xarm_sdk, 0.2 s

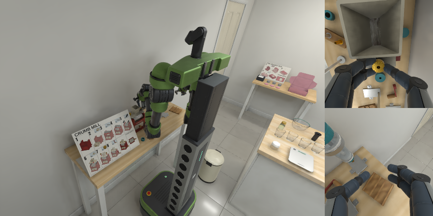R 371 -470 196, 49 -41 -77, -64 -77 -1, 36, tips 0 -27 145, 12 26 146, -12 26 146. L 455 0 170, 0 0 -100, 99 -15 0, 12, tips 0 17 143, 12 -14 145, -12 -11 144. Base. Camera -432 884 981, 50 -68 -53, -76 -64 11
right.set_servo_cartesian([371.3, -470.4, 196.4, -179.5, -39.9, -40.4])
right.set_gripper_position(242)
right.move_thumb(0.0, -27.3, 145.3)
right.move_index(11.5, 25.9, 146.4)
right.move_middle(-11.5, 25.6, 146.3)
left.set_servo_cartesian([455.1, 0.4, 170.2, 179.7, -0.1, 81.5])
left.set_gripper_position(82)
left.move_thumb(0.0, 16.8, 142.7)
left.move_index(11.5, -14.1, 145.2)
left.move_middle(-11.5, -10.8, 144.4)
base.move(0.0, 0.0, 0.0)

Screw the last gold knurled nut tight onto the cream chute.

right.set_servo_cartesian([371.4, -469.6, 196.6, -179.6, -40.0, -40.3])
right.set_gripper_position(241)
right.move_thumb(0.0, -26.5, 144.7)
right.move_index(11.5, 25.5, 145.7)
right.move_middle(-11.5, 25.7, 146.3)
left.set_servo_cartesian([455.2, 2.5, 171.6, 179.5, 0.0, 81.0])
left.set_gripper_position(0)
left.move_thumb(0.0, 9.5, 140.4)
left.move_index(11.5, -8.1, 143.2)
left.move_middle(-11.5, -5.9, 142.4)
base.move(0.0, 0.1, 0.0)
